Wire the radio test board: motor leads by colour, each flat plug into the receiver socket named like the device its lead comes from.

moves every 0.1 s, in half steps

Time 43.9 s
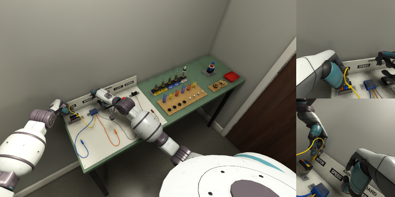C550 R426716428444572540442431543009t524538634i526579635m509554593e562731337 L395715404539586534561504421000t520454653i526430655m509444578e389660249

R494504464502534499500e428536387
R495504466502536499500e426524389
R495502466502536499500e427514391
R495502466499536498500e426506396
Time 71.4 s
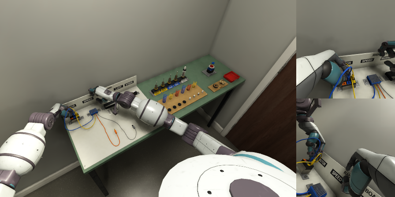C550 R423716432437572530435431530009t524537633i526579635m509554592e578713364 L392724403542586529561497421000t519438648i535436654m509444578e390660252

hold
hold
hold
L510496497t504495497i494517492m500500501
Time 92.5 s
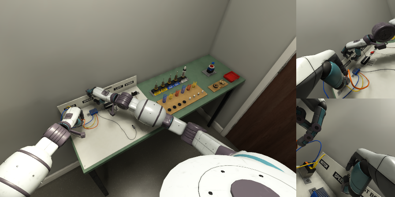C550 R420715429437572529435431531009t524537633i526579635m509554592e576712365 L416707384504593536511535407000t521454653i524429654m509444580e384652230

L452496513494478471500e498486509
L452498515492480471500
L455500516492480471500
L455502516494478471500
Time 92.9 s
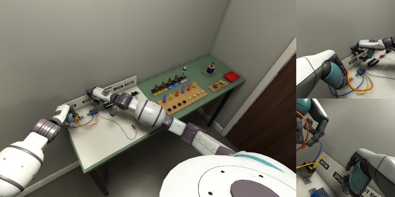C550 R420715429437572530435430531009t524537633i526579635m509554592e576712365 L406707387519593532533525409000t521454653i524429654m509444580e384650232

L455506516495478472500
L455508518493478473500
L458510522492478471500
L461514523494480471500
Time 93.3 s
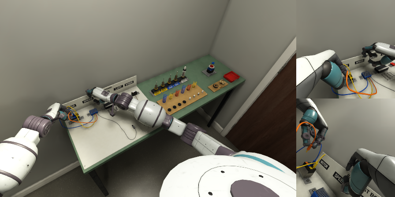C550 R419715429437572530435430531009t524537633i526579635m509554592e576712365 L397708391534588532551511415000t521454653i524429654m509444580e385651236

L462520527495482474500e506506531
L465524530497484480500
L477522529497490488500t501493498i501506499
L485524523t501492498i501507498
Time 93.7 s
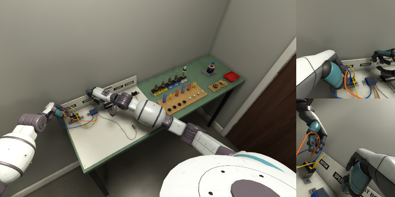C550 R419715429437572530435431531009t524537633i526579635m509554592e576712364 L391713397545583533561499421000t521454653i524429654m509444580e386654243

L492512517t501491497i501509497m500500499
L498506507t501494499i501505499
Li501505499
hold
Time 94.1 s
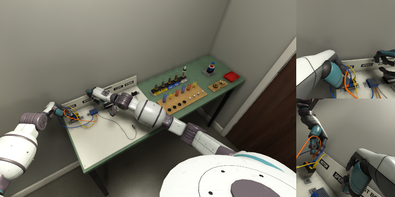C550 R419715429437572529435430531009t524537633i526579635m509554592e576712364 L390715400544583533561499421000t521454653i524428655m509444579e387655246

Li501506498m500500501
hold
L500502500
L501508502
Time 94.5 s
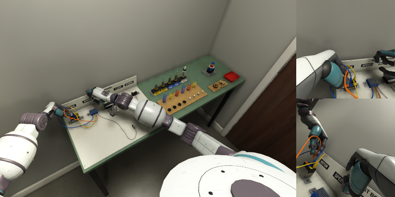C550 R420715429437572529435430531009t524537633i526579635m509554592e576712365 L390715399544583533561499421000t521454653i525429655m509444580e387655246

L501516504
L501516504
L501514502
L500510500
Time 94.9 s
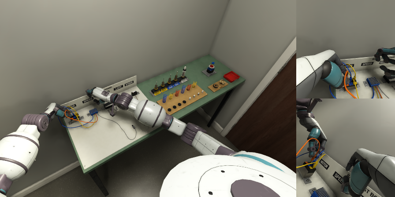C550 R420715429437572529435430531009t524537633i526579635m509554592e576712365 L390718400544583533561499421000t521454653i525429655m509444580e388656247

L499508498
L499506498
L500506500
L500506500
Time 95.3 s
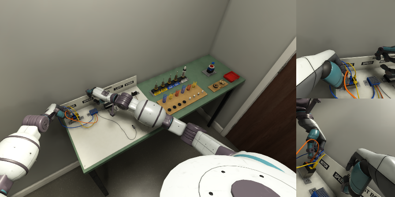C550 R420715429437572529435430531009t524537633i526579635m509554592e576712364 L390719400544583533561499421000t521454653i525429655m509444580e388657247

L500506500t501492498i501507498
L500506500t501491497i501508498
Lt501490497i501510497m500500499
Lt501488496i502511496
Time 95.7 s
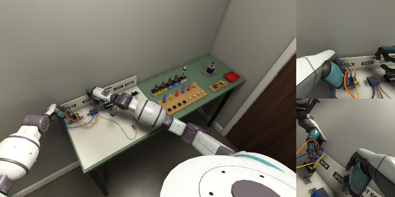C550 R420715429437572529435430531009t524537633i526579635m509554592e576712364 L390720400544583533561499421000t522453653i524429655m509444580e388657247

Lt501487496i502513496
L500506500t502483494i503516494
L500510500t502477491i503522491
L500516500t503476491i504523491
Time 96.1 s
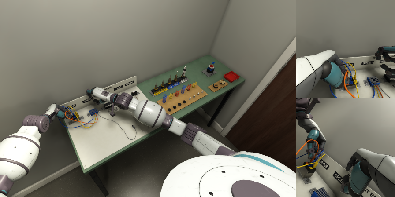C550 R420715429437572529435430531009t524537633i526579635m509554592e576712364 L390720400544583533561499421000t521453653i524429655m509444579e388657247

L500520500
L500522500
L500522500
R499502502 L500526500e501502504
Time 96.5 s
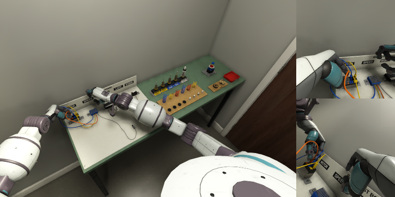C550 R420715429437572530435430531009t524537633i526579635m509554592e576712364 L390721400544583534561499421000t522452653i530430655m509444579e388658247

hold
L501524502
hold
hold
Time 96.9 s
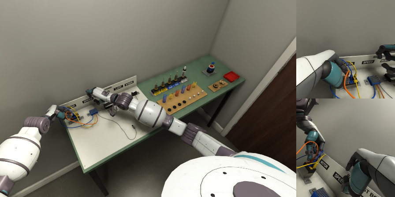C550 R420715429437572530435430531009t524537633i526579635m509554592e576712365 L390722400544583534561500421000t522452653i530430655m509444579e388658247

L500526500t503473489i500527487
L500530500t503471487i500530485
L500532500t504470487i502531485
L500528500t505470487
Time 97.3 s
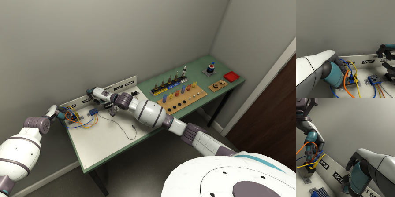C550 R420715429437572530435430531009t524537633i526579635m509554592e576712365 L390723400544583534561500421000t521452652i525430655m509444579e388658247

hold
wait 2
L500530500t504473489i505527488
Lt504475490i505525489
L502520499t503477491i504523491
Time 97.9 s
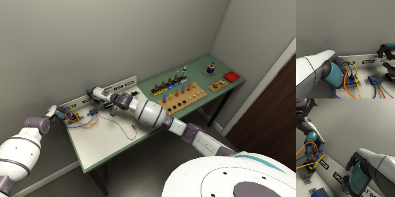C550 R420715429437572530435430531009t524537633i526579635m509554592e576712365 L390723400544583534561500421000t521452653i524430654m509444579e388658247

L502512499t503478491i504522491
L502506501t503479492i504521491
L502500501t503480493i504521492
L502496501
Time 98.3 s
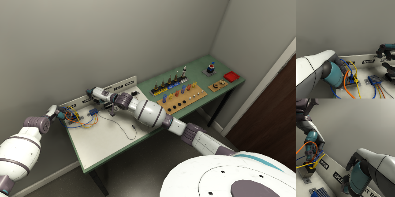C550 R419715429437572529435430531009t524537633i526579635m509554592e576712365 L390722400544583533561499421000t520452653i525430655m509444579e388658247

L502494501t503481493i503520492
L502494501
L502494499
hold
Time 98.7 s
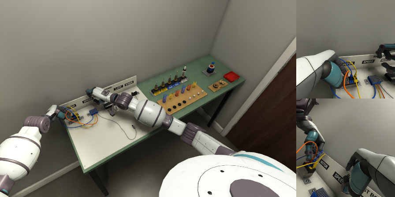C550 R419715429437572529435430531009t524537633i526579635m509554592e576712365 L390722400544583533561499421000t519452653i524429655m509444579e388658247

hold
L500498500
L500500500t503488496i502513495m500500502
Lt502501499i500501498m500501506
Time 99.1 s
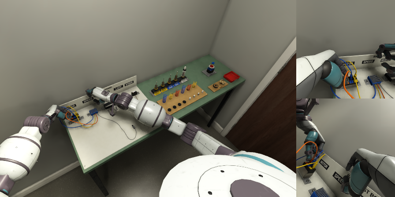C550 R419715429437572529435430531009t524537633i526579635m509554592e576712365 L390722400544583533561499421000t519452653i524429655m509444579e388658247

Lt502510501i499493500m500503510
Lt502511500i499492500m499501511
Lt502510501i499492501
L496494495t501504500i500496500m500498504
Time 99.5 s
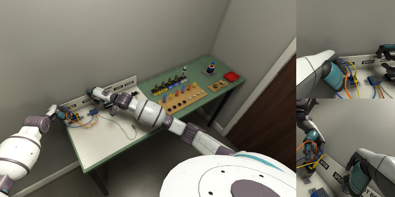C550 R420715429437572529435430531009t524537633i526579635m509554592e576712365 L390722400544583533561499421008t521462653i523422655m508446591e388658247

L489482491t500501500i500499500m500499502
L482468486t500499500
L479462483i500501500e491478482
L479460483e491478482
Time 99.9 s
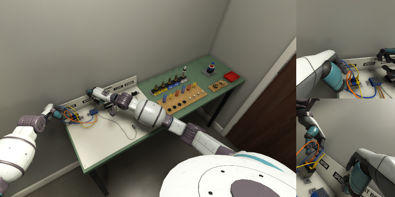C550 R419715429437572529435430531009t524537633i526579635m509554592e576712365 L387716397544583533561499421009t522463653i524421655m508445593e387655244

L484466486e494484485
L489480491e497490488
L495490497
hold
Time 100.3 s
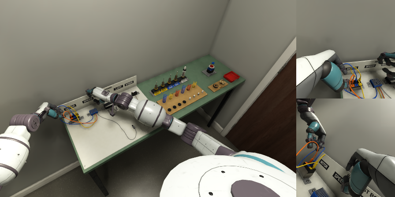C550 R420715429437572529435430531009t524537633i526579635m509554592e576712365 L384711395544583533561499421009t522463653i524422655m508445593e386652242

hold
hold
hold
R509494487498494494500 L507488494502508514500
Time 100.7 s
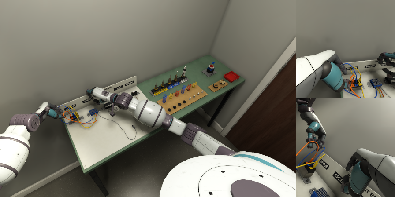C550 R420715429437572529435431531009t524537633i526579635m509554592e576712365 L384711395543584533561500421009t522463653i524422655m508445593e386652242

R520488474495486489500 L516480489503516526500
R527484470494482487500 L523476485505520532500
R528488467494480485500 L528482482505520532500
R527492468491478484500 L533484483505520532500
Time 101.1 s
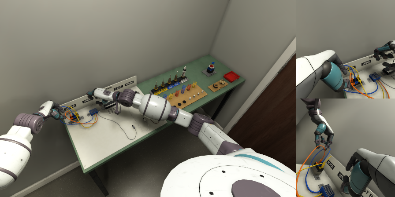C550 R425713422442579519425439524009t524537633i526579635m509554592e584702374 L389706392527591531547516413009t522463653i524422655m508445593e385650238

R527492468491476484500 L535486484504520530500
R527494470491478484500 L539490483502520531500
R527494470491478484500e521430540 L545490482502522531500
R525496470491478482500 L549492481504522530500
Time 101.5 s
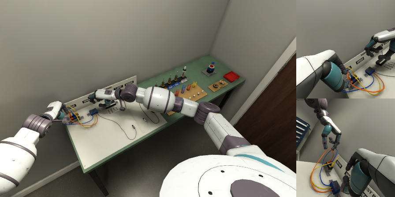C550 R431712415450586506415449514009t524537633i526579635m509554592e591687384 L397704388509595531527527408009t522463653i524422655m508445593e384648234

R524496473491478484500 L550494478504520530500e497494482
R521498469491478484500 L554498477504520530500e498496484
R521500471491478484500 L556496478505520532500e498500486
R522500473491478484500 L558498478503520532500
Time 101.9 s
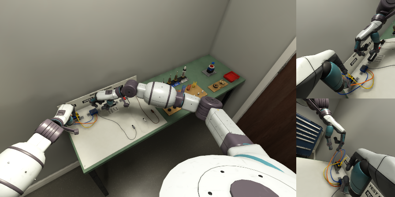C550 R436712408460592494408460502009t524537633i526579635m509554592e592680387 L408703383491594534506535406009t522463653i524422655m508445593e383648230

R522502473491478484500 L560500477502520531500
R520502474491478484500 L564502476504520530500
R520504474491478484500 L565504474504520530500
R520506474493478483500 L567504473502520531500
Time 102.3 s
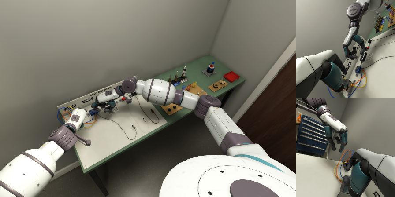C550 R441713402473595483405471489009t524537633i526579635m509554592e590678388 L421703378475588540483536408009t522463653i524422655m508445593e383650227

R518506474493478483500e479482506 L570506475502520531500e502504501
R516508475491478484500 L572508474504520530500e501504502
R517508477491478484500 L572510474505520532500
R518514474493480483500 L571514472503520532500
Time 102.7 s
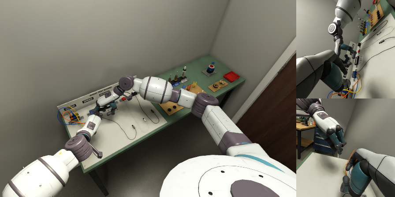C550 R446715396488596475405481475009t524537633i526579635m509554592e585675389 L436704372461579547461533414009t522463653i524422655m508445593e384652228

R517510477493480483500 L571514472502520531500
R515514477493478483500 L573516472502520531500
R515518477493478483500 L573518472505520532500e506516521
R513520478491480484500 L574522474505520532500
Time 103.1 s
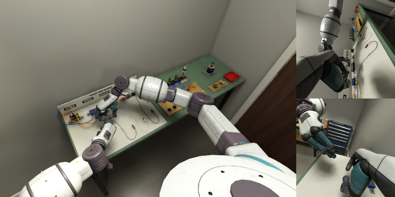C550 R450718390503595469408491461009t524537633i526579635m509554592e579674389 L452707366451567556442524422009t522463653i524422655m508445593e385656231

R513522480491480484500 L572526474502520531500
R512524482493480483500 L569532473502520531500
R510528483494480485500 L565534474504520530500
R507532486494484487500 L558540478502516524500e514530527
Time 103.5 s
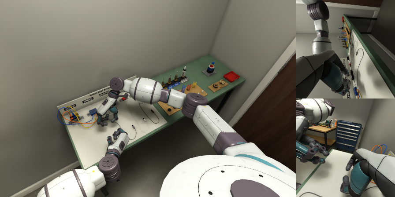C550 R453724386518592466414498448009t524537633i526579635m509554592e571674388 L466713361447553565427511432009t522463653i524422655m508445593e387662237

R505536488497490490500 L549542482501510518500e514530527
R505530495 L532542489501506510500e511528516
R505526496 L517536493
R502514499 L506520498
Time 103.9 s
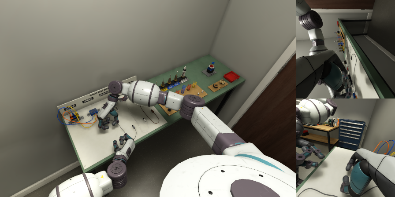C550 R454730385522591466416500446009t524537633i526579635m509554592e568676386 L472721359446550568424506435009t522463653i524422655m508445593e390668241

R500506500500498500500 L502510499
hold
R499500498500500500500
hold
